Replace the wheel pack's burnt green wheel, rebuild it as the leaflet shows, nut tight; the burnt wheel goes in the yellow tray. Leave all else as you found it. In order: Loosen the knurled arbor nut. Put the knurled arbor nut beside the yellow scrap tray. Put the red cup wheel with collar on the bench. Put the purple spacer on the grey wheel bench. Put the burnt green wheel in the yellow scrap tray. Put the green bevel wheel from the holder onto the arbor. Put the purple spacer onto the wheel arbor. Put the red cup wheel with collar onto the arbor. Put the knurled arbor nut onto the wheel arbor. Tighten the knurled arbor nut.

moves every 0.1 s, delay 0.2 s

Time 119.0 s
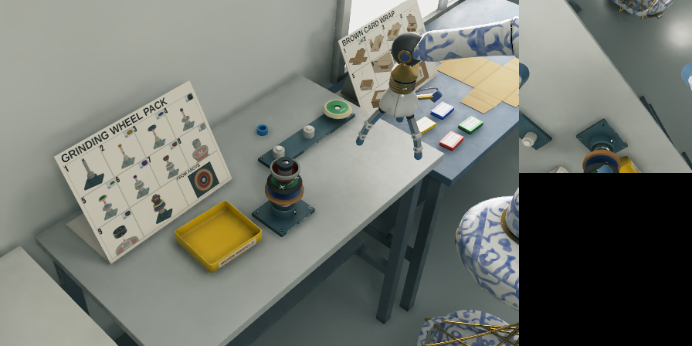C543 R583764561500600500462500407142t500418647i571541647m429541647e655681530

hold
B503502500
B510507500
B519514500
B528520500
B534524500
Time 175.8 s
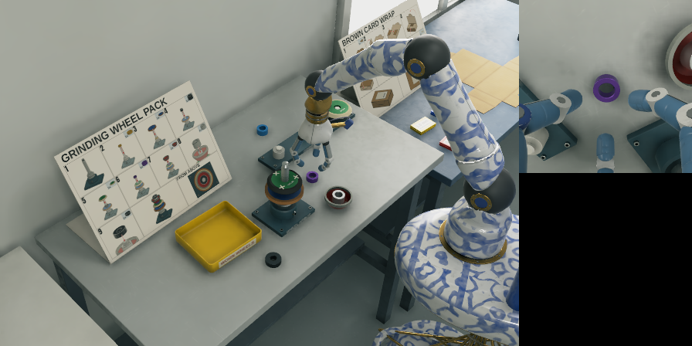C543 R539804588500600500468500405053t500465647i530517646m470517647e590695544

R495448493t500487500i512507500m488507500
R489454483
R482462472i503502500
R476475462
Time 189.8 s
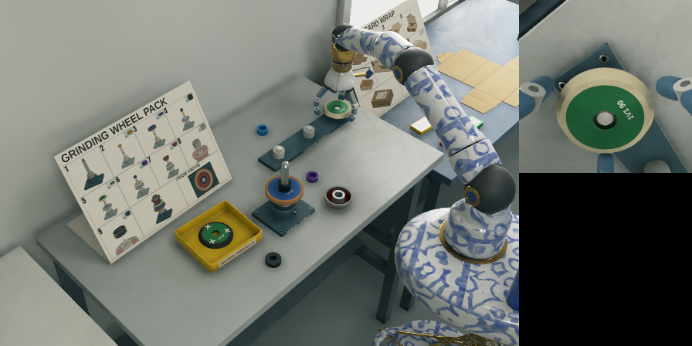C543 R562814655500600500468500405102t500441647i551530647m449530647e594729583

Rt500505500i496497500m504498500
Ri496497500m504498500
Ri496498500m504498500
Ri496498500m504498500
Rt500503500i499500500m504497500
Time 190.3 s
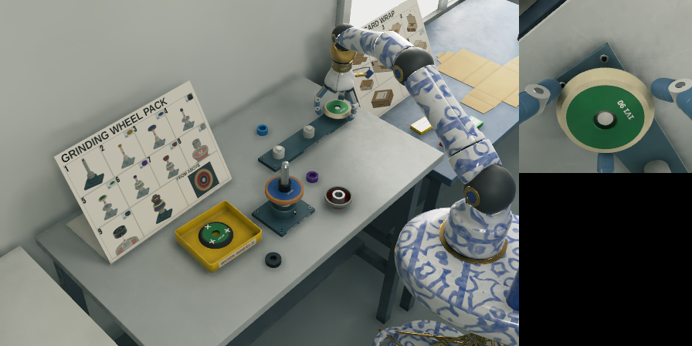C543 R562814655500600500468500405090t500447647i546526647m453527647e594729583

Rt500505500m504497500
Rt500501500i498499500m501499500
Rt500505500i491495499m507496499
Rt500511499i484491498m514492498
Rt500515499i481489497m519489497
Rt500514498m518490497
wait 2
R500491500
R500481499
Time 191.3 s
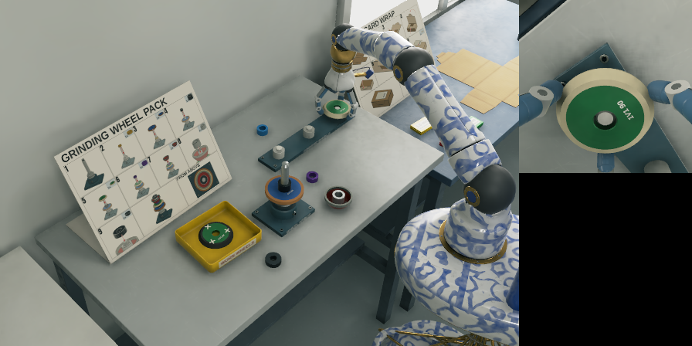C543 R562814655500600500468500405084t500449646i543525646m457525647e594729583

R500469498
R498460495
R494456486
R489458475
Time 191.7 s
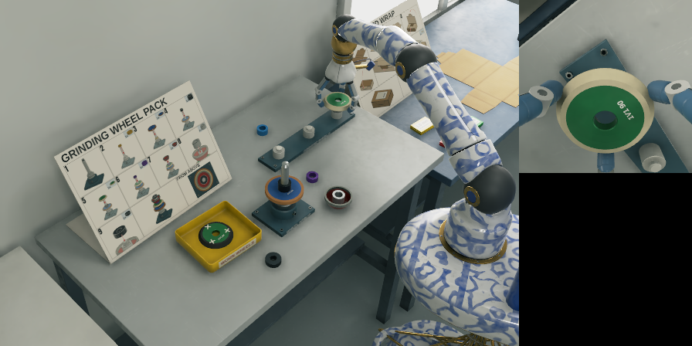C543 R562804654500600500468500405084t500449646i543525646m457525647e594726582

R485467464e495468471
R481476456
R479481452
R480483452
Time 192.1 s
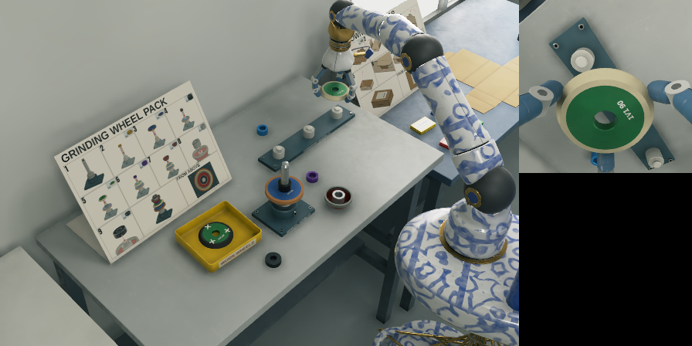C543 R557789642500600501468500405084t500449646i543525646m457525647e594713573

R480484453
R479484453
R479483452
R479483452
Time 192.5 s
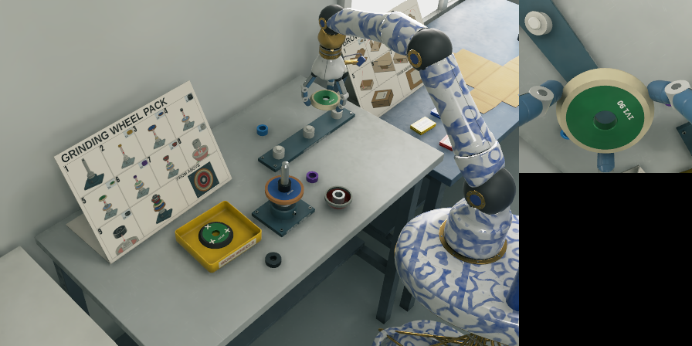C543 R548782622500600501468501405084t500449646i543525646m457525647e594701558

R479484452
R479485452
R480485452
R480487452
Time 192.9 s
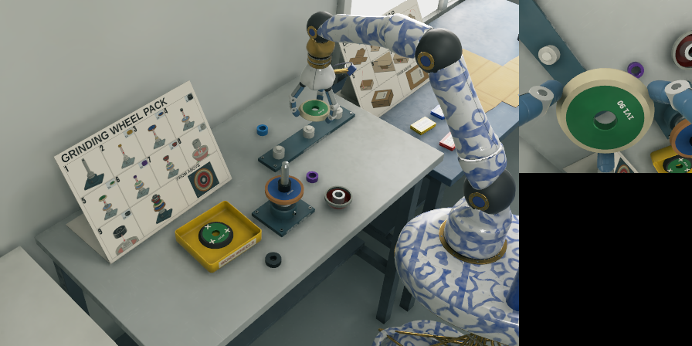C543 R538775601500600501468501405084t500449646i543525646m457525647e595694546

R479490452
R478492451
R479495451
R479498451
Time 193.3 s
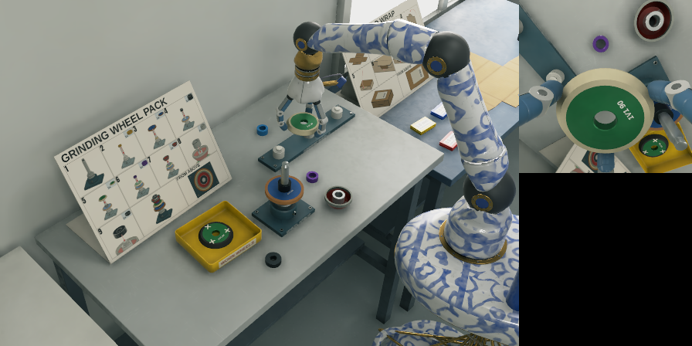C543 R529770580500600501468501405084t500449646i543525646m457525647e596690537

R480500454
R482502459
R488509472
R494515486
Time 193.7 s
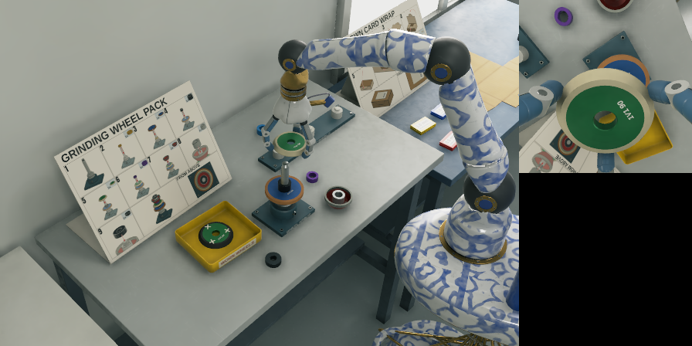C543 R520769560500600501468501405084t500449646i543525646m457525647e594689530

R499511496
hold
R501499500
R500499500
